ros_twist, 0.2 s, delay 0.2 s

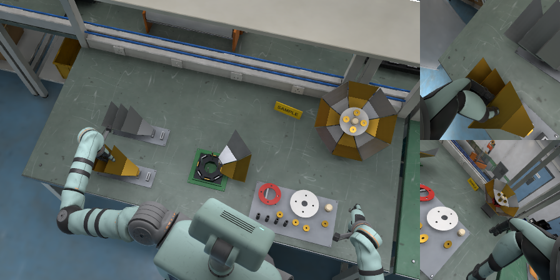R 392 -293 203, 0 0 -100, 97 25 0, 81, tips 13 -10 103, 17 85 106, 3 88 105. L 195 593 115, 15 -58 -80, 20 -78 59, 0, tips 13 -32 104, 20 -44 105, 6 -44 105. Base. Camera -157 -80 1718, 35 22 -91, 50 -87 -1

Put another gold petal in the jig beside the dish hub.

right_twist: {linear: {x: 0.000, y: 0.000, z: 0.000}, angular: {x: 0.00, y: 0.00, z: 0.00}}
right_gripper: {position: 0.081}
right_thumb: {thumb_x: 0.000, thumb_y: 0.000, thumb_z: 0.000}
right_index: {index_x: 0.000, index_y: 0.000, index_z: 0.000}
right_middle: {middle_x: 0.000, middle_y: 0.000, middle_z: 0.000}
left_twist: {linear: {x: 0.110, y: -0.093, z: 0.145}, angular: {x: -0.08, y: -0.03, z: -0.32}}
left_gripper: {position: 0.000}
left_thumb: {thumb_x: 0.000, thumb_y: 0.000, thumb_z: 0.000}
left_index: {index_x: 0.000, index_y: 0.000, index_z: 0.000}
left_middle: {middle_x: 0.000, middle_y: 0.000, middle_z: 0.000}
cmd_vel: {linear: {x: 0.000, y: 0.000}, angular: {z: 0.00}}
